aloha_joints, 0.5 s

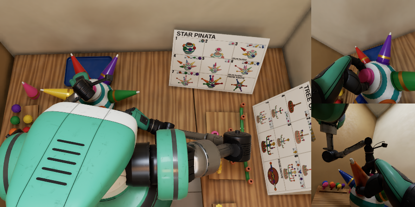R joints 28 55 -86 104 -155 -51 -154, 264 3 170, 9 94 -33, 31 29 91, 40, tips 16 17 125, 24 70 125, 7 74 125, -10 42 56, -22 42 51. L joints 26 29 -46 127 2 -110 71, 407 119 209, 0 1 -100, -90 -43 0, 39, tips 12 -19 124, 24 -73 125, 6 -73 125, -10 -43 56, -22 -41 51. Torso joints 346. Base. Camera -131 -160 1312, 38 0 -92, -2 -100 0
[0.456, 0.510, -0.795, 2.208, 0.042, -1.918, 1.246, 0.41, 0.012, -0.019, 0.124, 0.024, -0.073, 0.125, 0.006, -0.073, 0.125, -0.010, -0.043, 0.056, -0.022, -0.041, 0.051, 0.496, 0.957, -1.509, 1.820, -2.705, -0.887, -2.693, 0.42, 0.016, 0.017, 0.125, 0.024, 0.070, 0.125, 0.007, 0.074, 0.125, -0.010, 0.042, 0.056, -0.022, 0.042, 0.051, 0.346, 0.000, 0.000, 0.000]

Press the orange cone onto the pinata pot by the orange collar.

[0.453, 0.503, -0.800, 2.196, 0.036, -1.920, 1.258, 0.25, 0.028, -0.047, 0.116, 0.021, -0.057, 0.122, 0.006, -0.061, 0.122, -0.010, -0.043, 0.056, -0.021, -0.041, 0.051, 0.506, 0.925, -1.506, 1.788, -2.706, -0.885, -2.683, 0.26, 0.017, 0.044, 0.118, 0.023, 0.058, 0.122, 0.006, 0.062, 0.122, -0.011, 0.042, 0.057, -0.022, 0.042, 0.051, 0.346, 0.000, 0.000, 0.000]
